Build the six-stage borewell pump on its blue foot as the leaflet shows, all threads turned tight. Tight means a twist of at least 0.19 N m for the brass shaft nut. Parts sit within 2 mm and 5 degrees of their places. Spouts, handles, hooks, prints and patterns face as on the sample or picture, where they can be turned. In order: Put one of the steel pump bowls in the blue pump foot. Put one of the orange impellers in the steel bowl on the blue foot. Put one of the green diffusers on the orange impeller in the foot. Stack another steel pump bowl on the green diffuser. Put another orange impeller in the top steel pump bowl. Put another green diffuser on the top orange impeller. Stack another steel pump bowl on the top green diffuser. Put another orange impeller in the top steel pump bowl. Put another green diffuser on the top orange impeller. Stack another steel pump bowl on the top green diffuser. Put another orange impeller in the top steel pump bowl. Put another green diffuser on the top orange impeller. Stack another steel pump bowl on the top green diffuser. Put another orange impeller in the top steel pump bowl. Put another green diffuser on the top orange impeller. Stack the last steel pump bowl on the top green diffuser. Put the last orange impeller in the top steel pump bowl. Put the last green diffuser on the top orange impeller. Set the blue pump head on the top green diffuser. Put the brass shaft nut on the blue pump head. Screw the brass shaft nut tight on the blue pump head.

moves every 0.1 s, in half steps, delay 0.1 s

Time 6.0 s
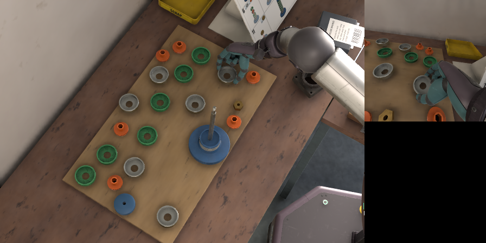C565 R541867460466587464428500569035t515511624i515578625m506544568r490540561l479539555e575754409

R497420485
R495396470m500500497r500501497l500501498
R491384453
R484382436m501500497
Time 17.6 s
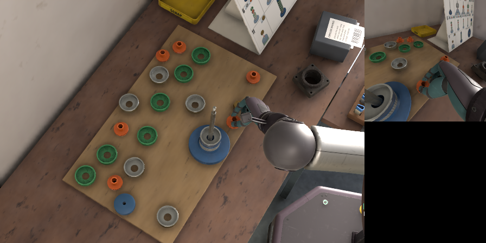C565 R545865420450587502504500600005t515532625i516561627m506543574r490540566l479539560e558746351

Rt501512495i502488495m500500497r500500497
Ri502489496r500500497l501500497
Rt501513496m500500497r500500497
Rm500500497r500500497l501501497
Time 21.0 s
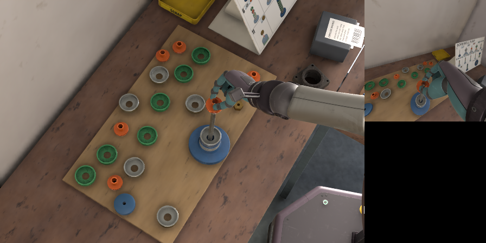C565 R526800402451587489478500598005t515533624i516560625m507545562r490542556l478542551e606696337

R503502501
R504508502500498500500
R504512502
R504514502
R503514501
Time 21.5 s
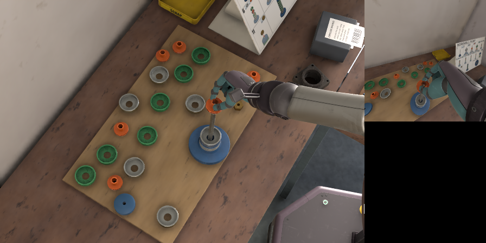C565 R527801402451587489478500597005t515533624i516560625m507545562r490542556l478542551e605696338

R503514501
R503514501
R504514502
R504514502
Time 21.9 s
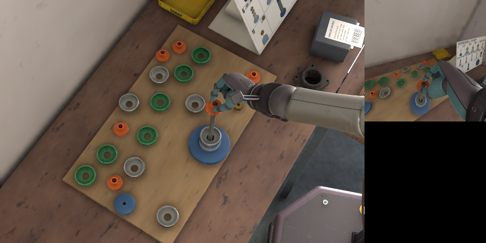C565 R526804402452587489477500597005t515533624i516560625m507545562r490542556l478542551e603697338

R506514501
R503514501
R503512501
R503512501
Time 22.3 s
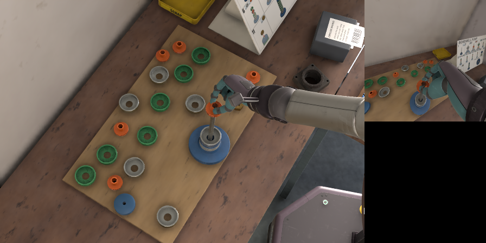C565 R527807402452587489477500597005t515533624i516560625m507545562r490542556l478542551e601698339

R503512501
R503514501
R503514501
R504514502
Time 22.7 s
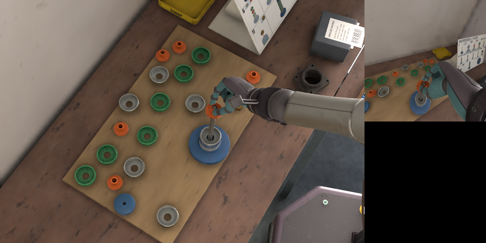C565 R527809402452587489477500597005t515533624i516560625m507545562r490542556l478542551e599699339

R504512502
hold
hold
hold
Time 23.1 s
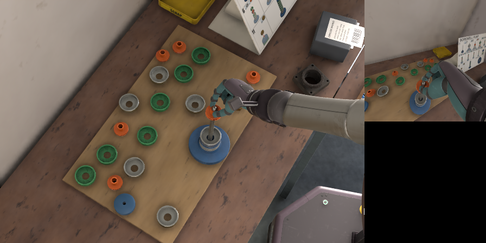C565 R527811402452587489478500597005t515533624i516560625m507545562r490542556l478542551e597700339

hold
R503512501
R503528501
R503550501
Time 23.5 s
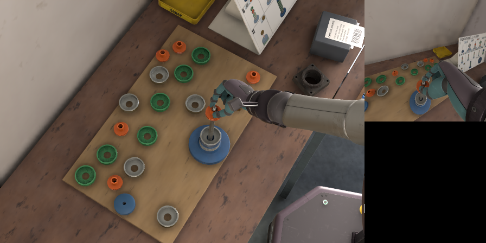C565 R527812402451587489477500597005t515533624i516560625m507545562r490542556l478542551e597700339

R502566503t502512496i501489496r500501500
R504578502e428550504
R504582502e426558503
R503584501e427562502
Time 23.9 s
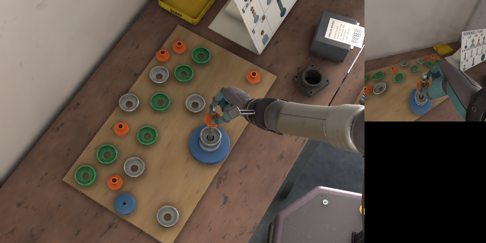C565 R527823402452587489477500597005t516533624i516560625m507545562r490543556l478542551e588706340

R503584501e430566503
R503582501e435570502
R504580502e439570502
R504574502e447568504
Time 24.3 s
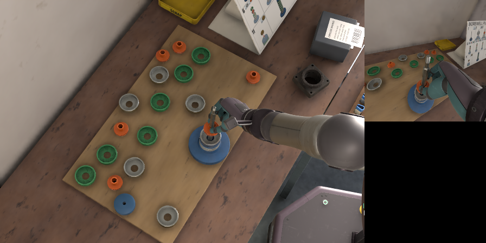C565 R527838402452587489477500597005t516533624i516560625m507545562r490543556l478542551e576717340

R504564502e454560504
R504548502e468546502
R504534502e477534501
R503522501
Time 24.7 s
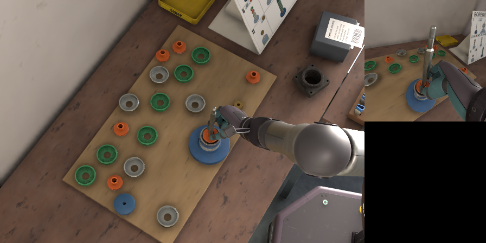C565 R527848402451587489477500597005t516533624i516560625m507545562r490543556l478542551e568727341

R503514501
R503508501
R503504501t500512497
hold
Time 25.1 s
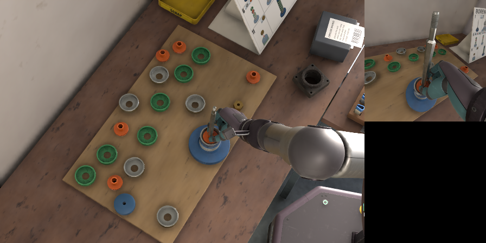C565 R527851402452587489477500597005t516533624i516560625m507545562r490543556l478542551e566730341

hold
hold
R501502502t500509497i502491497
Rt500503499i501497499
R501500502t500499500i500501500
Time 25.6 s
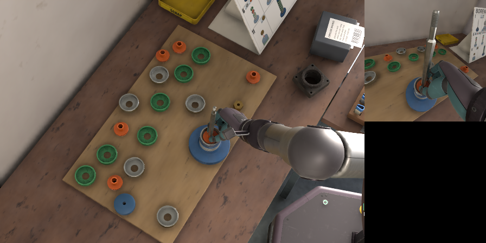C565 R527851402452587489477500597005t516533624i516560625m507545562r490543556l478542551e566730341

R503496501t500497500i499503500
R503488501t500495500i499505500
R506482501t499483500i499517500m500499505r500498503l501498502
R514480503t499474500i499527500m500499504r500497504l500499503
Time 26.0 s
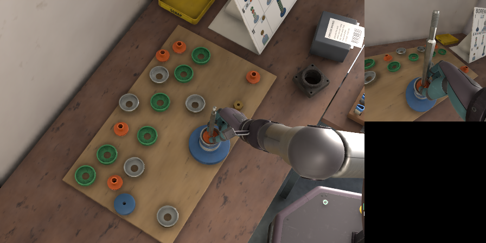C565 R527851402452587489477500597009t516530624i515563625m507545562r490543556l478542551e566730341

R528482503t499476500i500524500m500499509r500498507l501498506
R546480494500502500500m500499507l500499505
R557478474500504500500m500500506r500499503l500499502
R551484443500508500500m500500503r500500502l500500502
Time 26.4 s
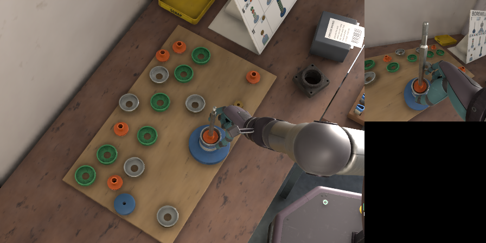C565 R530847402452587489478500597048t515504625i515590625m507543571r490540563l479540556e568726341

R528490415500510500500r500500502e534498391
R493500402502512499500r500500502
R460506402501512497500l500500501
R425510422499512498500r500500501
